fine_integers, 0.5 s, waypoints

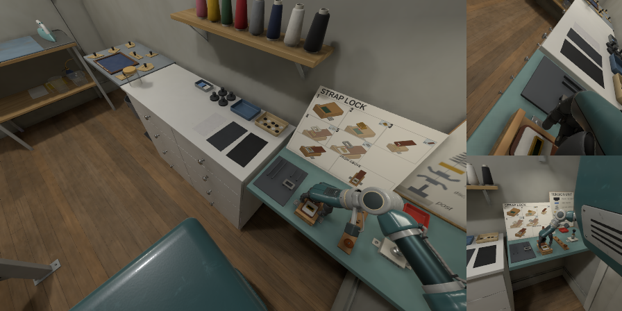R 476 49 40, 1 3 -100, -10 99 3, 34, tips 15 13 124, 15 81 125, 6 44 74, -10 40 66, -22 39 59. Base. Camera 104 53 656, 41 46 -79, 75 -66 0
47586,4903,4011,-1629,31299,404,3421,1470,1301,12438,1493,8069,12537,643,4375,7377,-991,4007,6584,-2166,3946,5926,0,0,0

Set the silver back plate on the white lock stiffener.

49255,11962,6613,-1635,31336,292,3631,1473,1129,12436,1494,8210,12535,645,4376,7388,-997,4017,6570,-2168,3963,5925,-16,-67,-2
